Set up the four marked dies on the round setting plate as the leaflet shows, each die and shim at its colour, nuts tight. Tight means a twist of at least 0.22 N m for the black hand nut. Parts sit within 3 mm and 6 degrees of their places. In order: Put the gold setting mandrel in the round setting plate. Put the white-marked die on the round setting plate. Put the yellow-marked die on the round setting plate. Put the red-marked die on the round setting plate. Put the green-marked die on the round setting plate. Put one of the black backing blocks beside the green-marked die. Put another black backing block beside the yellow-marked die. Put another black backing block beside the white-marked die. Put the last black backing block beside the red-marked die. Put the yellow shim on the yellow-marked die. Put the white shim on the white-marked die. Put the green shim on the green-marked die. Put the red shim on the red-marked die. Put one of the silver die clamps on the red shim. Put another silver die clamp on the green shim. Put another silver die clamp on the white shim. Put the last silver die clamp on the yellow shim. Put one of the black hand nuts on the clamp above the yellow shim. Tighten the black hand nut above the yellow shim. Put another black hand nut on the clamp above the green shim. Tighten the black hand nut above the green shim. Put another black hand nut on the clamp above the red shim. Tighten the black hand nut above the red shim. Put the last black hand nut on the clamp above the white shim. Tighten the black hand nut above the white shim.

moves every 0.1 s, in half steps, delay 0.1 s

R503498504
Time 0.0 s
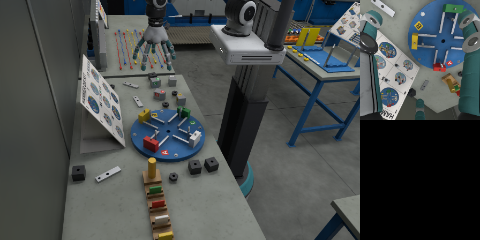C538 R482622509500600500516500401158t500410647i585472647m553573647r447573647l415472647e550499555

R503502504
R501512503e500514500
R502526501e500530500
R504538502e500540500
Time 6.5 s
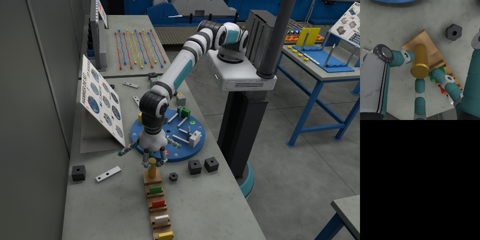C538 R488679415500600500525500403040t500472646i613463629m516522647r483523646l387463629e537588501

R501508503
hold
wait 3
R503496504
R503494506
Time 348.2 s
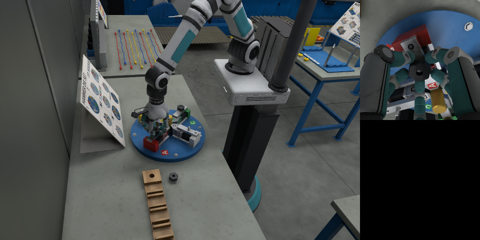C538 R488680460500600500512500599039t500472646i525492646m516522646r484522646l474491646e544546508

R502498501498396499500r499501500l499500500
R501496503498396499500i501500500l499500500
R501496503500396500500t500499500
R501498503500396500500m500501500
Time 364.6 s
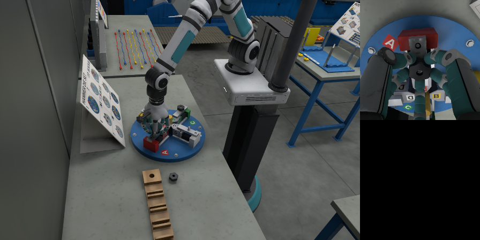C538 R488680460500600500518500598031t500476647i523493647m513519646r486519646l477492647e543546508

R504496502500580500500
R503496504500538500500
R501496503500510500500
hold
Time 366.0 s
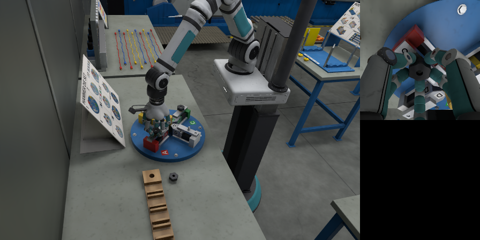C538 R488680460500600500560500580033t500475647i523493647m514519646r485520647l476492647e544546508

R502496501500494500500m500501500
R502498501500458500500t500500499i500500499m500501499r500500499l500500499
R501498503500418500500t500499499i500500499m501500499r499500499l499500499
R503498504500400500500t500496499i504498499m503502499r497503499l496499499
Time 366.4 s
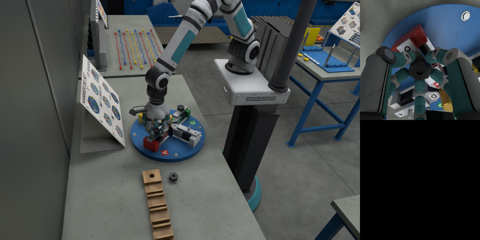C538 R488680460500600500533500594036t500473647i525493647m514522646r484521646l475491647e544546508

R503498504500398500500t500496500m503502500r497504500l497499500
R501498503500398500500i503499500m501502500r499503500
R501498503500400500500t500499500
R502498501500400500500m500501500
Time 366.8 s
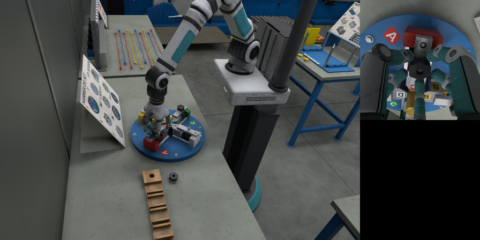C538 R488680460500600500458500591043t500470646i528491646m516523646r482524646l472490646e544546508

R502498501498398499500t500501500
R501498503498398499500i500499500
R501498503500398500500
R503498504500398500500m501500501r500500501
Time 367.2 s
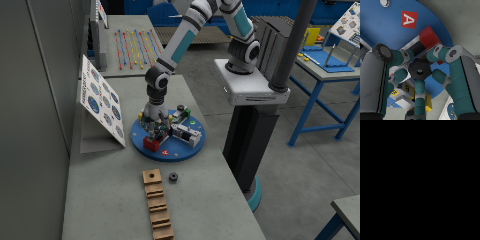C538 R488680460500600500407500536043t500471646i528491647m517524646r483524646l472490646e543546508

R504498502500398500500
R501496503500398500500
R502496501500398500500
R501498503500398500500
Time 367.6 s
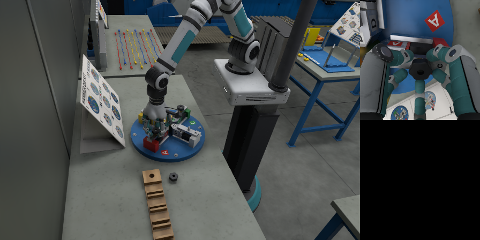C538 R488680460500600500408500461043t500471646i528491647m518524647r482524647l472490646e544546508

R501498503500398500500
R501498503500398500500
R502498501500406500500
R504498502500442500500
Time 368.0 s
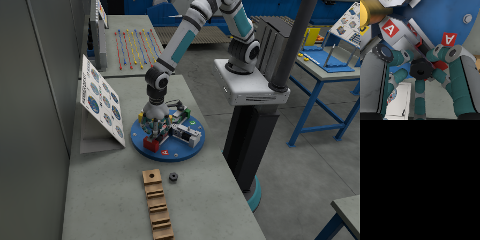C538 R488680460500600500459500409043t500471646i528491647m518524647r482524647l472490646e543546508

R504498502500480500500
hold
R501498503
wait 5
Rt500503500i497501500m497497500r503496500l503501500
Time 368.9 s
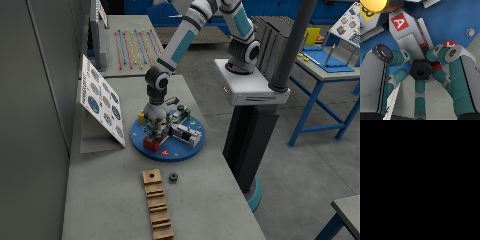C538 R488680460500600500467500406043t500471646i528491647m518524647r482524647l472490646e543546508

Rt500505500i495502500m497496500r504495500l504502500
Rm497495500r504495500l504502500
Rt500505500i495502500m497495499l505502500
Rt500499500i495502500m499499499r501499499l505502500
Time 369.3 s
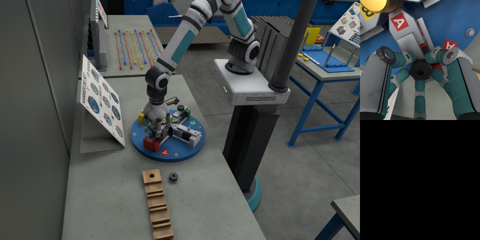C538 R488680460500600500467500406035t500475647i524492647m515521647r485521648l476492647e544546508

R503500504t500501500i499500500m498498499r502497499l501500500
Rt500506497i493502496m494492496r507491495l507502496
Rt500511495i486505492m490486492r511486492l514504492
Rt500514494i481506490m487483490r513482489l518506490
Rt500513494m487483490
R501498503500522500500
